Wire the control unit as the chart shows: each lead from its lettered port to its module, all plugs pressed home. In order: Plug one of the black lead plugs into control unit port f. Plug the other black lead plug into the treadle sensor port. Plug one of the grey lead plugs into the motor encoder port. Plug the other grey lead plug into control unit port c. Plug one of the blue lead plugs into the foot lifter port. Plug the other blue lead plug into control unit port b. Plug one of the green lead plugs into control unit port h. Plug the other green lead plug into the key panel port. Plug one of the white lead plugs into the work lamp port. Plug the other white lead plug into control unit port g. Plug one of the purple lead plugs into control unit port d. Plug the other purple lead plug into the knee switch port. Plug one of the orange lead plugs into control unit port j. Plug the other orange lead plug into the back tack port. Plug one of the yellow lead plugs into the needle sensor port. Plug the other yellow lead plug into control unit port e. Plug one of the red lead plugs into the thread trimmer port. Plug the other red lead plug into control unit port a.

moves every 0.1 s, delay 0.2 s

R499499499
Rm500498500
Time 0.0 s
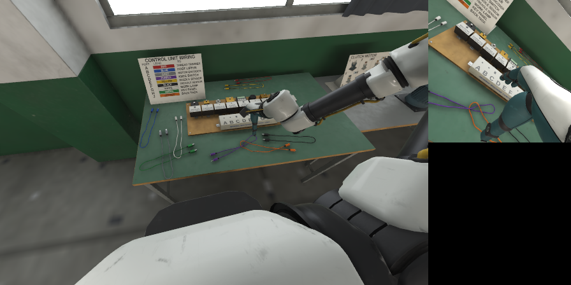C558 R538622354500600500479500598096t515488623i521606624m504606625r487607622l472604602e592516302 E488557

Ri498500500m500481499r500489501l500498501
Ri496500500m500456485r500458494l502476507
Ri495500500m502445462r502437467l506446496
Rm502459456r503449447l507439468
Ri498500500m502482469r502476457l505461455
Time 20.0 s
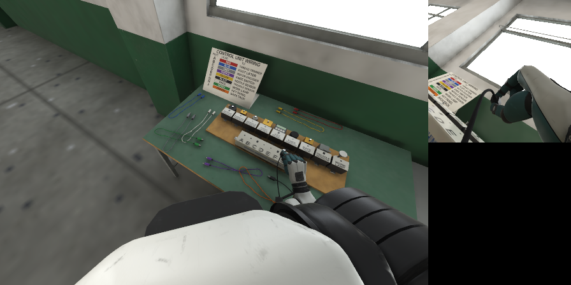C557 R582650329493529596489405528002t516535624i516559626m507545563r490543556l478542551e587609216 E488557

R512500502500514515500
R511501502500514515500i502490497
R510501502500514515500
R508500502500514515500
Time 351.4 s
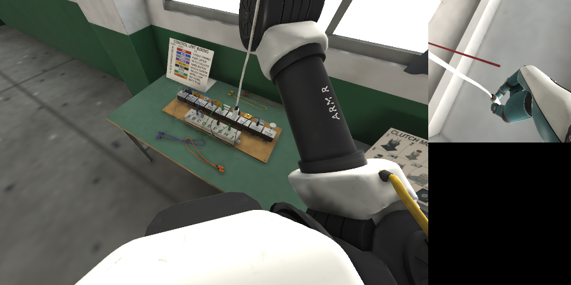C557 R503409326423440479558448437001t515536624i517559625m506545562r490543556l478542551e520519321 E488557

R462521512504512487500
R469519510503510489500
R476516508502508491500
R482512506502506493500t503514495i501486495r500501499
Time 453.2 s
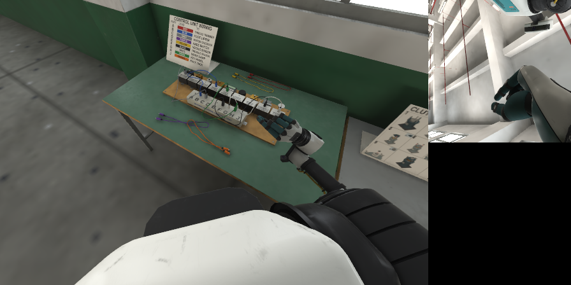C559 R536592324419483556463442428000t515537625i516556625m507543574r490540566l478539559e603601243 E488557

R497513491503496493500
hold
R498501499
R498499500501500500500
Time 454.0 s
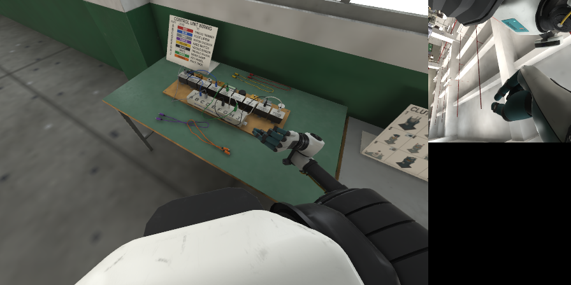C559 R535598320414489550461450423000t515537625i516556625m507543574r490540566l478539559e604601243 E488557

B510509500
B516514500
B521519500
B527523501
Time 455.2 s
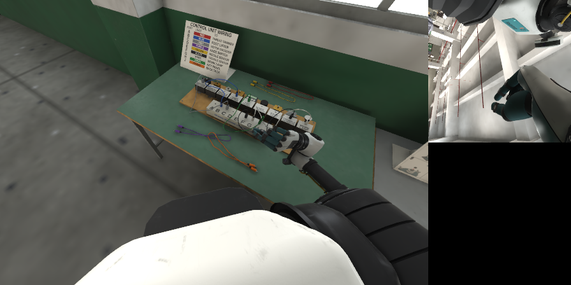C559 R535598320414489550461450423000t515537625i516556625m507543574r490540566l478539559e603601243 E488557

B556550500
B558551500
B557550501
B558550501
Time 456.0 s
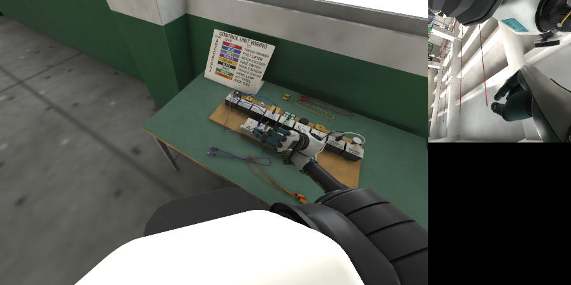C559 R535598320414489550461450423000t515537625i516556625m507543574r490540566l478539559e604601242 E488557

B550543500
B546540501
B542536501
B537533500
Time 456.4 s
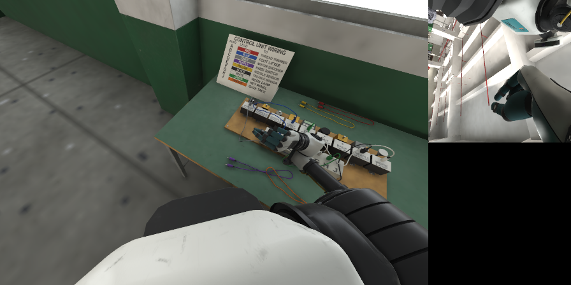C559 R535598320414489550461450423000t515537625i516556625m507543574r490540566l478539559e604601242 E488557

B533529500
B528525500
B523520501
B518516501
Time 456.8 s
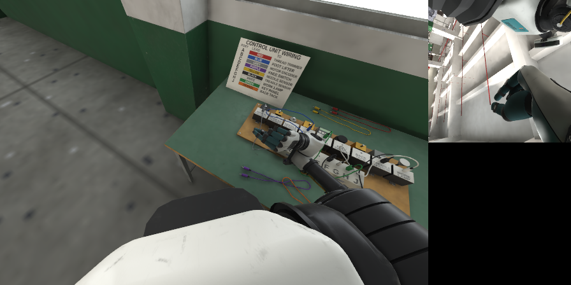C559 R536598320414489550461450423000t515537625i516556625m507543574r490540566l478539559e605601242 E488557

B513511500
B507506500
hold
hold
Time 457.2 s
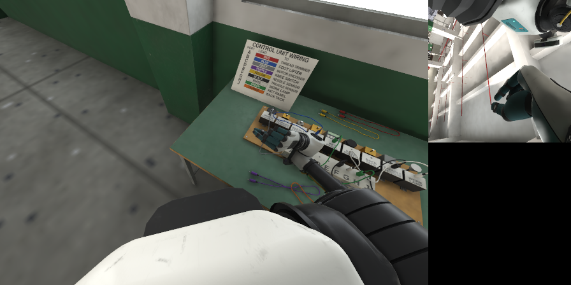C559 R536598320414489550461450423000t515537625i516556625m507543574r490540566l478539559e605601242 E488557

hold
hold
hold
hold
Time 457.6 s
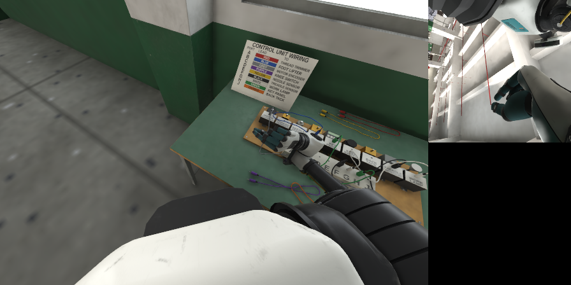C559 R535598320414489550461450423000t515537625i516556625m507543574r490540566l478539559e603601243 E488557

hold
hold
R500505497500499496500
R500512493501497492500
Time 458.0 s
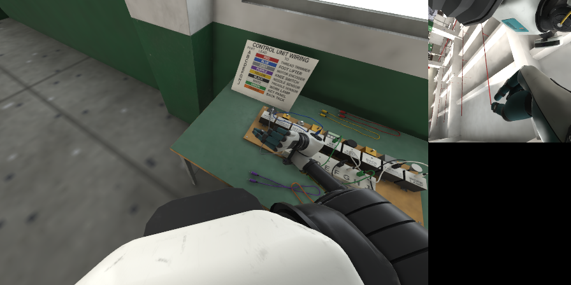C559 R535598320414489550461450423000t515537625i516556625m507543574r490540566l478539559e604601243 E488557

R501521489501495488500
R500528486501494486500
R498536482501495483500
R496542479502495481500
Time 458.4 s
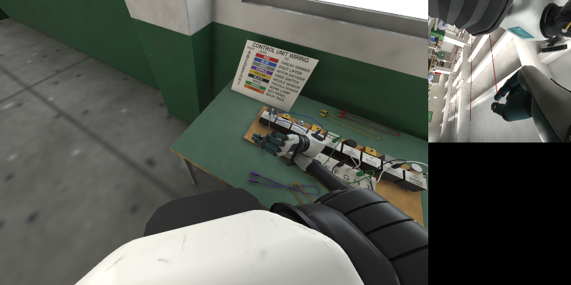C559 R535607316411501545459456420000t515537625i516556625m507543574r490540566l478539559e606598243 E488557

R495544478502495480500
R495542479502494480500
R498536481501493481500
R501531483501493481500
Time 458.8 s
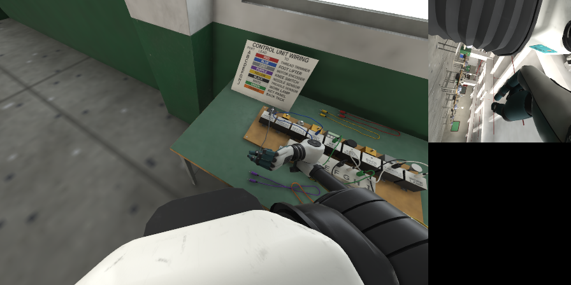C559 R534627306411526538455472415000t515537625i516556625m507543574r490540566l478539559e607597240 E488557

R505526485501493481500
R507523487501492481500
R510520489502492481500
R512519490502492481500
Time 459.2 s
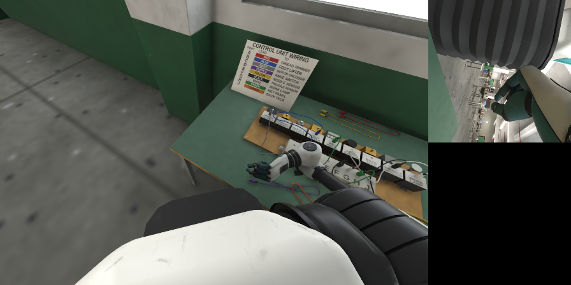C559 R536638300416545531457483411000t515537625i516556625m507543574r490540566l478539559e609593240 E488557

R514520492502492482500
R515522494502493483500
R514526496502494485500
R512527497501495488500
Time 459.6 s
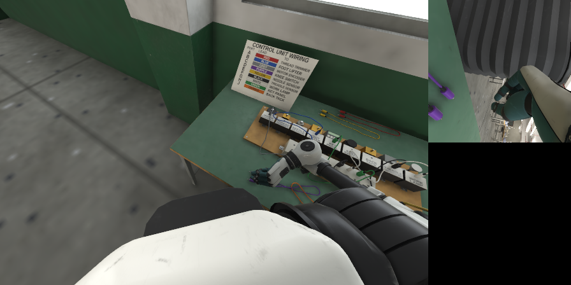C559 R542647296427564525465496407000t515537625i516556625m507543574r490540566l478539559e612589243 E488557

R506525498500497493500
R501520499499499496500
R498511499
hold
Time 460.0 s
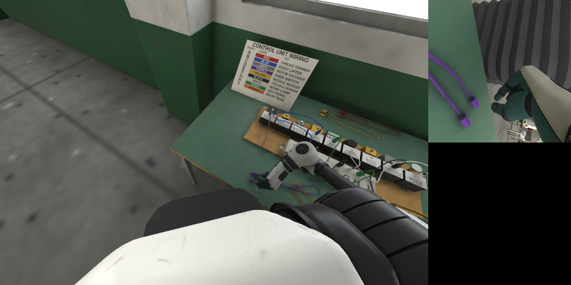C559 R546658295434571522469500405000t515537625i516556625m507543574r490540566l478539559e607596242 E488557

R499499500500499500500
hold
hold
hold
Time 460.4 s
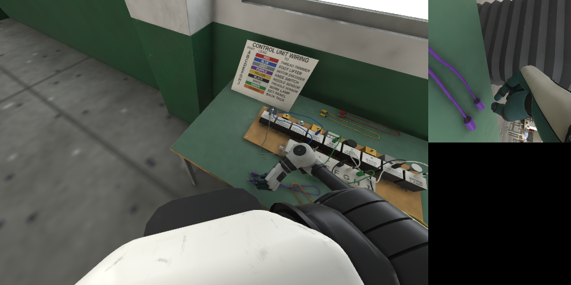C559 R546659295434572521469500405000t515537625i516556625m507543574r490540566l478539559e606597242 E488557

hold
hold
R499499502
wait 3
Rt500493500i499508500
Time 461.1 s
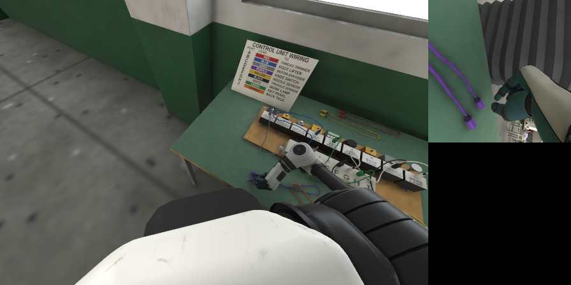C559 R546659295434572521469500405000t515537625i516556625m507543574r490540566l478539559e606598242 E488557

hold
hold
hold
hold
hold
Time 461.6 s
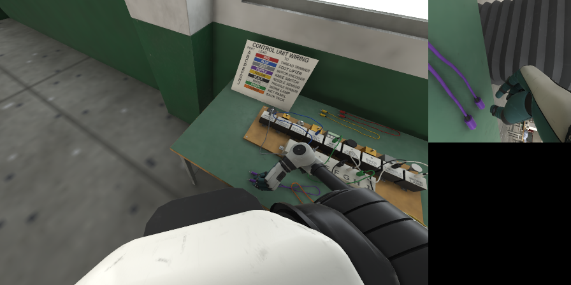C559 R546659295434572521469500405008t515531625i515563625m507544574r490540566l478539559e606598242 E488557

R499501502
R499505505
R499509507
R499511507
R499512505
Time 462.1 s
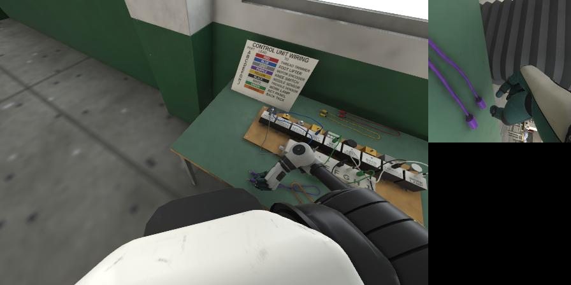C559 R546661297434572521469500405008t515531625i515563625m507544574r490540566l478539559e604601243 E488557

R499511503
R499509501
R499507501
R499504500
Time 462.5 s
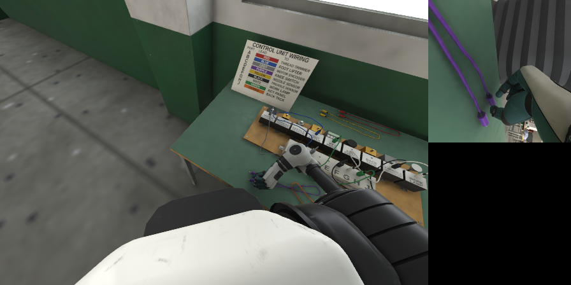C559 R546666298434572521469500405008t515531625i515563625m507544574r490540566l478539559e600605243 E488557

hold
hold
R499500500t501507500i501496500
R499501500
Ri501495500
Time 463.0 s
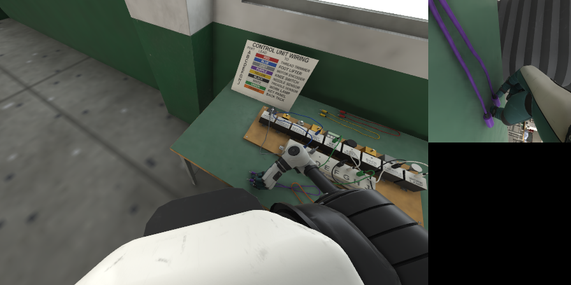C559 R546668298434572521469500405008t514530625i515563625m507544574r490540566l478539559e599606243 E488557

Rt501506500i501494500
Rt501505498i501495498
Rt502511496i502490496m500500497r500500498l501500498
Rt502516493i503484493r500500497
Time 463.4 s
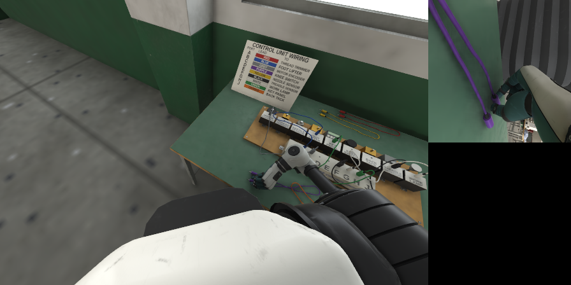C559 R546667298433572521470500405002t514536625i515561626m507544574r490540566l478539559e599606244 E488557

R500501501t502516494i503482494m500500497l501500497
Rt502514495i503483494m500500497r500500497
Rm500500497r500500497l501500498
Rm500500497r500500497l500500498
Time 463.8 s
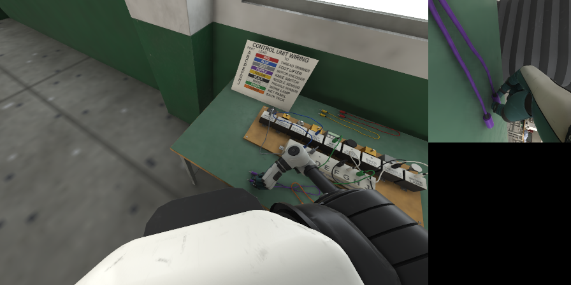C559 R546668298433571521469500405000t515538624i515562625m507544571r490540563l479539557e599606244 E488557

Rm500500497r500500497l500500498
hold
Rt501514495m500500497r500501497l500501498
R500500501
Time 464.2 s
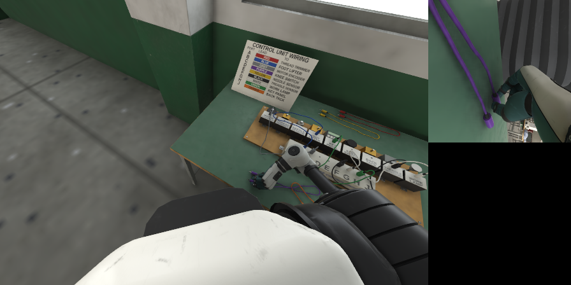C559 R546668298433571521469499405000t515538624i515562625m507544567r491540559l479539554e599606244 E488557

R500499501m500500497l500501498
R499498501r499501498
R500493501500501499500
R502483502499502499500t501511496i502485495m500501498r499501499l500501499
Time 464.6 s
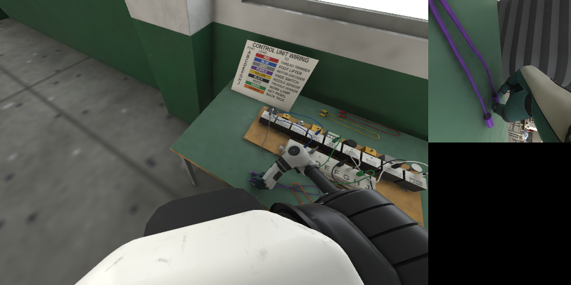C559 R546667298434572521469500405000t515538624i516561625m507544564r490541557l479541552e599606243 E488557

R505475503496506500500t501506498i502489497r500502499
R508472504493510500500t501505499i502491498m500501500
R510475504489513501500t501507498r500501500
R512480505487514501500t501510497i501490497
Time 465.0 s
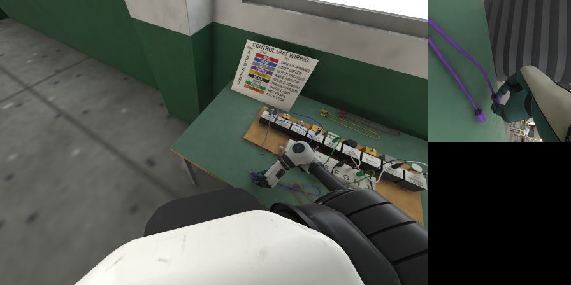C559 R548660299436573523462495408001t515536624i516560625m507545562r490543556l478542551e606599244 E488557

R513485506486515501500t501512496i501489496
R514489506486515501500t502514495i502487495
R515491506486515501500t501508498i501492498m500500499
R516492505486515501500t501507498i501493498m499500500
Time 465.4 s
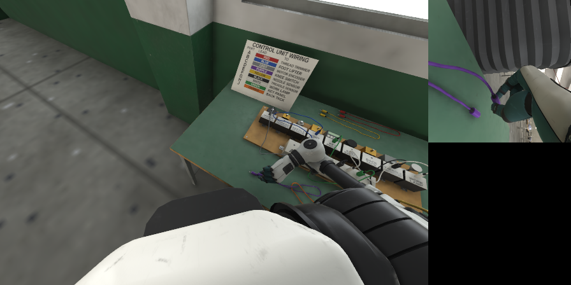C559 R554653302439577521445478420001t514536624i516560625m507545563r490543556l478542551e611591245 E488557

R517493505486515500500
R518494504486514500500l500500501
R519495504486514501500r500500501
R520494503485514502500
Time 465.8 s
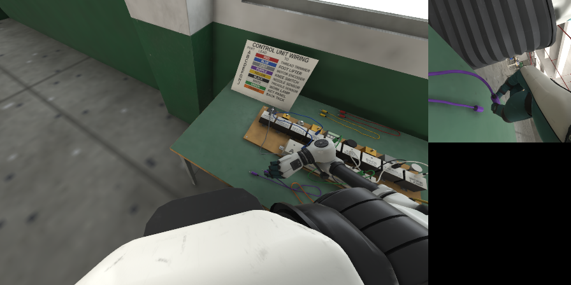C559 R562651303443580517429462441002t514536624i516560626m506545563r490543556l478542551e614586246 E488557

R521494502485514502500
R521494502485514501500
R522495502485514501500
R522495502485514501500
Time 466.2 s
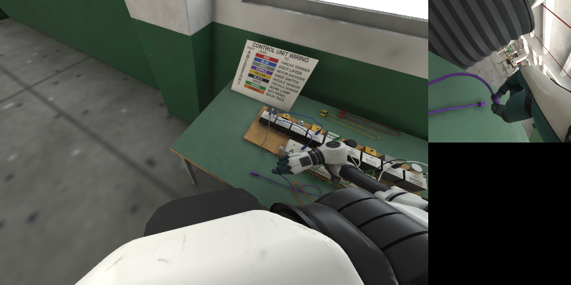C559 R570649304443582512421451462002t514536624i516560626m506545563r490543557l478542552e616581246 E488557

R524494502485514501500
R524494501485514501500
R524494501486514501500
R523494502486515501500
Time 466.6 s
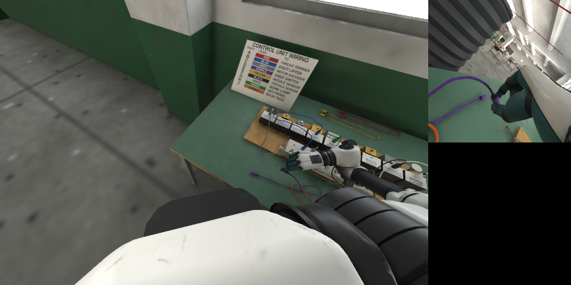C559 R580648305444582505418444489002t514536624i516560626m506545563r490543557l478542552e618577246 E488557

R524494503486515501500
R524494503486515501500
R524493503486514501500
R523493504485514501500
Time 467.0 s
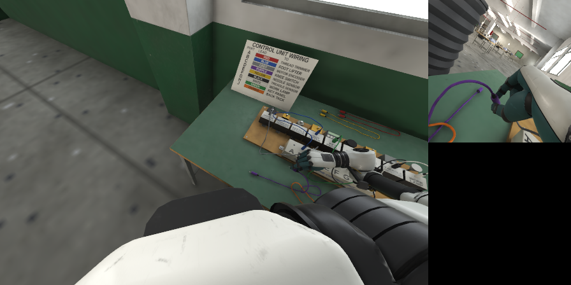C559 R590646306443582501420443518002t514536624i516560626m506545563r490543557l478542552e619573246 E488557

R523493504485515500500
R522494504486515500500
R522494505487515500500
R521494506487516500500
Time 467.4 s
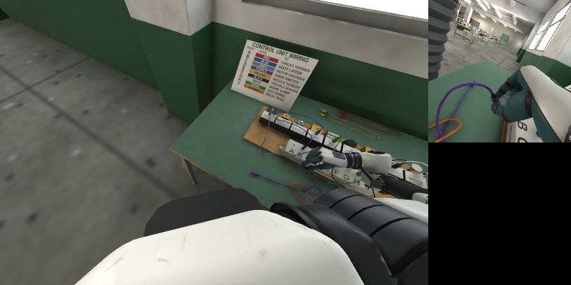C559 R600644307441581496427449545002t514536624i516560626m506545563r490543557l478542552e620569248 E488557

R521493506486516500500
R521493507487515501500
R522493508487516501500t502507498l501500500
R521493508487516501500m500499501
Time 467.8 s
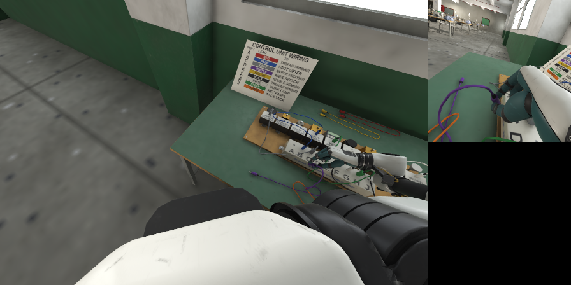C559 R611643310439579494441460570002t514536624i516560626m506545563r490543557l478542552e621567249 E488557

R521492508487516501500
R522492508488516501500
R522491509488517501500
R523492509489517501500
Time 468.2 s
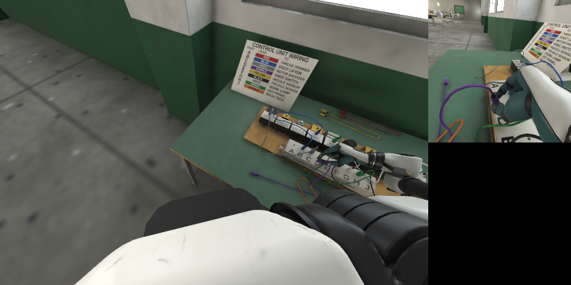C559 R619641314436577494458472586001t515536624i516560626m506544564r490543557l478542552e621565250 E488557

R523491509489517502500
R524492508490518502500
R524493508490518503500
R523496507491517503500
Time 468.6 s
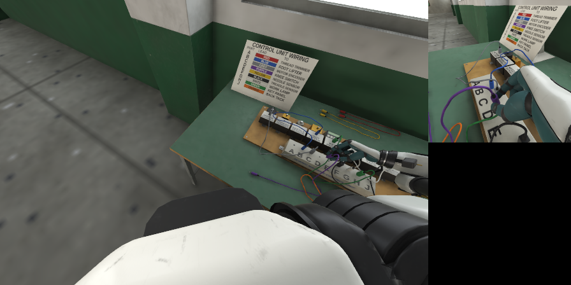C559 R630639318433574498481485597001t515536624i516560626m506544564r490543557l478542552e621565250 E488557

R517501506493515503500
R508506504494511502500
R500510502496507502500
R495510501497503501500
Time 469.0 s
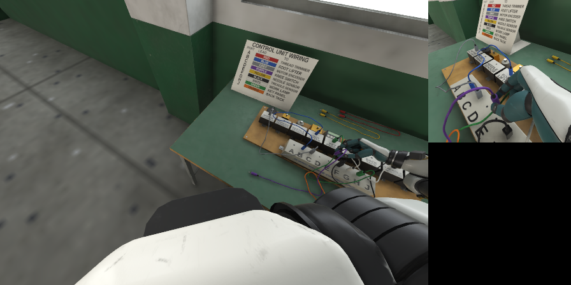C559 R638640321430571504501495600001t515536624i516560625m506544564r490543557l478542552e618574249 E488557

R493507501498501501500t501508498
hold
hold
hold
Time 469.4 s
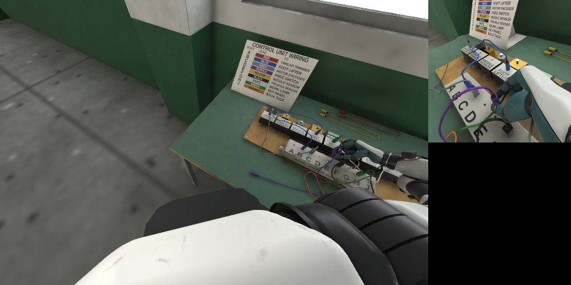C559 R637644322429570504504498600001t515536625i516560625m506544564r490543557l478542552e616580250 E488557

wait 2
R491498500
R484499501499500501500
R480500501498500501500
R480500501497500501500
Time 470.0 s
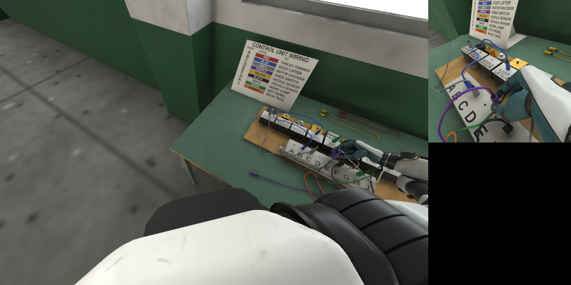C559 R635644322429570504504499600001t515536625i516560626m506544564r490543557l478542552e617577249 E488557

R482501501498500501500
R486501501499501501500
R490500500
R494500499499500500500
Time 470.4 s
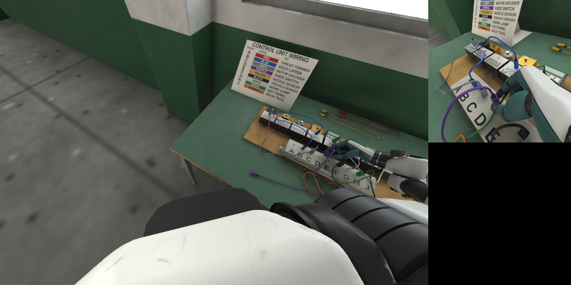C559 R629646323427569502505502600001t515536625i516560626m506544564r490543557l478542552e619573247 E488557

R496500499
R497500499
R497499499
R497499499
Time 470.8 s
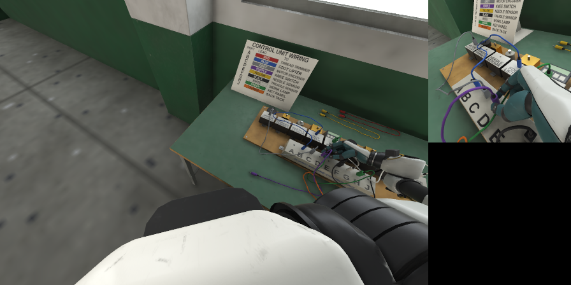C559 R628647323427568502505502600001t515536625i516560626m506544564r490543557l478542552e618574247 E488557

R497499499
R497499499
hold
hold
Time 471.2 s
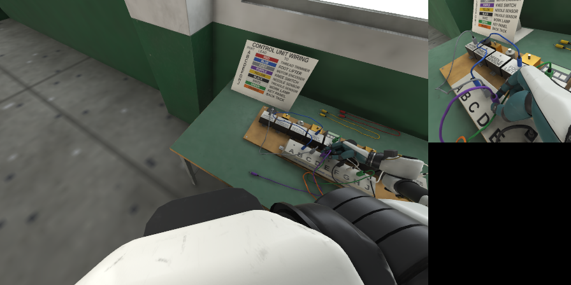C559 R628648323427568502504502600001t515536625i516560626m506544564r490543557l478542552e618576247 E488557

hold
hold
Rt501509497
R498499499
R498501499
